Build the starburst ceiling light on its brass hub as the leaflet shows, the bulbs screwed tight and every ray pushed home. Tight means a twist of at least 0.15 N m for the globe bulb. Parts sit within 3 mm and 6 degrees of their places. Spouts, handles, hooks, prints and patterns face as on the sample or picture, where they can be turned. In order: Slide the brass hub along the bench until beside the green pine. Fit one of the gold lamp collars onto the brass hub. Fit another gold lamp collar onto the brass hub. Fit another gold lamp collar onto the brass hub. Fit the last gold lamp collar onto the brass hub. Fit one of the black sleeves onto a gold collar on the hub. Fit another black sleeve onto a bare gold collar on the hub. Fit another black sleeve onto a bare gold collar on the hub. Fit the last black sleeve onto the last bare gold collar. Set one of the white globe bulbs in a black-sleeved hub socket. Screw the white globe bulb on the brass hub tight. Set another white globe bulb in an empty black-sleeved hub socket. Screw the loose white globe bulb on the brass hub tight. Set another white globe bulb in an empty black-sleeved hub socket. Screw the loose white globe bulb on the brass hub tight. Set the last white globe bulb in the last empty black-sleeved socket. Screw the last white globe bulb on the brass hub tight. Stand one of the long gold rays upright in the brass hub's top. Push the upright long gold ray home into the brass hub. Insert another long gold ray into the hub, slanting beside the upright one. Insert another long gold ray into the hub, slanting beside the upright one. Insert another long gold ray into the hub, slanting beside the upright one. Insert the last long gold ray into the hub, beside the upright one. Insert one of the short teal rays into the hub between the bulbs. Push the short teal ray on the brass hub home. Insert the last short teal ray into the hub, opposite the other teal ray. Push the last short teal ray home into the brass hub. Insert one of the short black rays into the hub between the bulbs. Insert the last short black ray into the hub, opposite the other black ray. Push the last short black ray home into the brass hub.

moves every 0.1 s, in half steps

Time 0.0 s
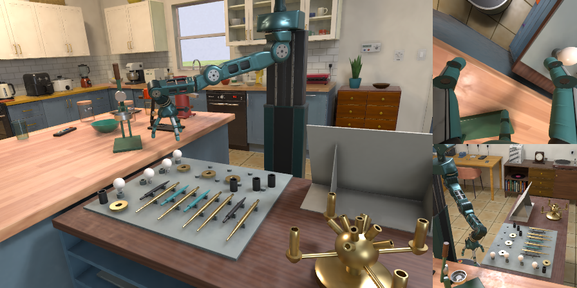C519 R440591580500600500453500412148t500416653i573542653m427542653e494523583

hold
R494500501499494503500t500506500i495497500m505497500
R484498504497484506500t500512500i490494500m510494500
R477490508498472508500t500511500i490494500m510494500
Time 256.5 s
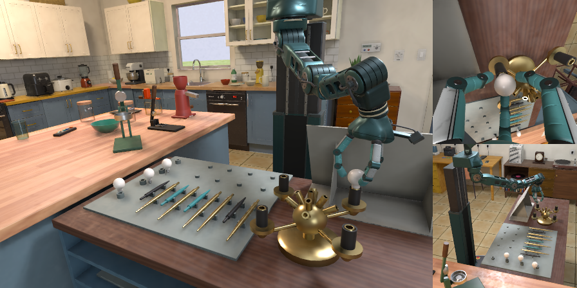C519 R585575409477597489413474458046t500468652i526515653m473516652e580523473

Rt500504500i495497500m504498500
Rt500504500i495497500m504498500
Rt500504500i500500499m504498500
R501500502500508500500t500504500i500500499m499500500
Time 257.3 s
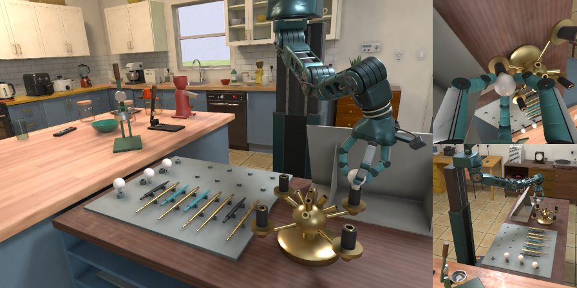C519 R585575409474597500403474500037t500474652i523513652m477514652e580524474

R497500499500598500500t500508497i486492494m513493495
R497500499498598501500t500509496i484491493m514493494
R497500499500598500500
R497500499500598500500
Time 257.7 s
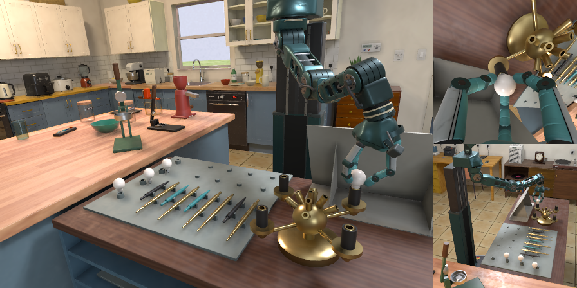C519 R585576409481597517427474563036t500474651i523513652m477513652e580527475

R496500499500596500500t500509497i485492494
R496500501500590500500
R498500501500558500500
hold
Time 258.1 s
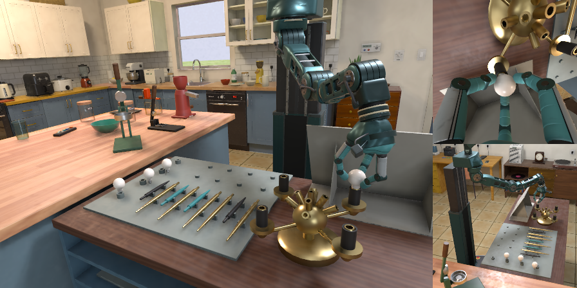C519 R585576408494597525475474593036t500474652i522513652m477513652e580528475

Rt500507498i487493495m512494496
R501498502501500502500t500506498i489494496m509496497
Rm510496497
R501500502500500500500
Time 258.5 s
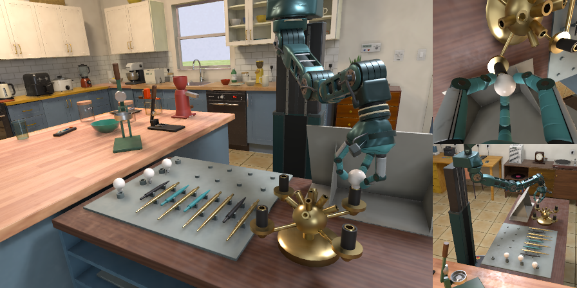C519 R585576408494597525477474594036t500474652i523513653m477513652e581528475

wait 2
Rt500505498i491495497m507497497
Rt500502499i497498499m503499499
Rt500499500i501500500m499500500
Rt500499500i501501500m499501500
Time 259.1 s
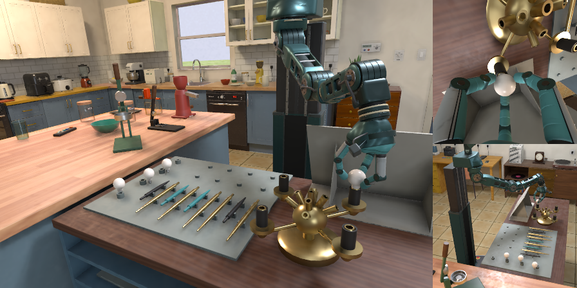C519 R585576409494597525477474594039t500472652i524514653m476514652e581528475

Rt500498500i501501500m498501500
R500500500500492500500t500498500i502501500m498501500
R501498502500460500500t500494500i506503500m495503500
R503498501500426500500
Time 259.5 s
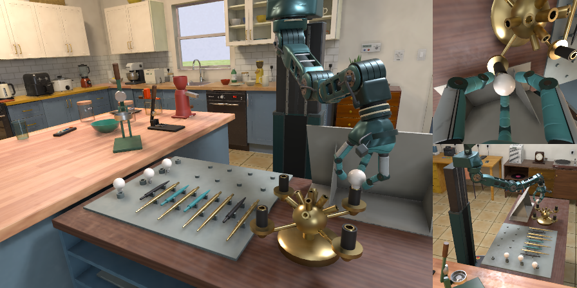C519 R585575409489597524459474588048t500468652i528516653m472516652e581528475

R503500501500408500500
R503500501500402500500
R501500502500402500500
R501500502500402500500
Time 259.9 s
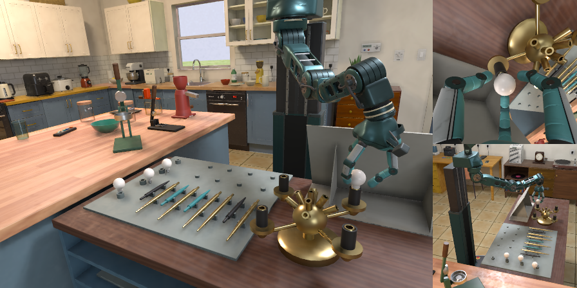C519 R585576409476596511412473540053t500466652i530517653m470517652e580527475

R499500504500402500500
R499498504500402500500
R499498503502402499500
R501500502502410499500
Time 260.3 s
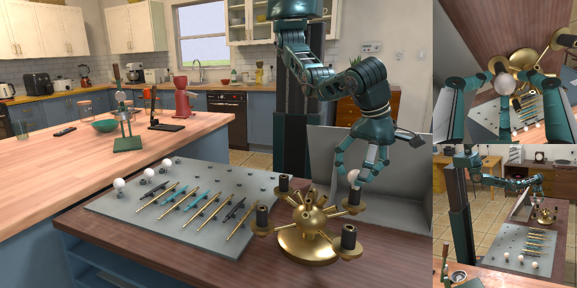C519 R585575409474596493407473473053t500466652i530517653m470517652e580525474

R501500502501442497500
hold
R499498498500498500500
R499500498
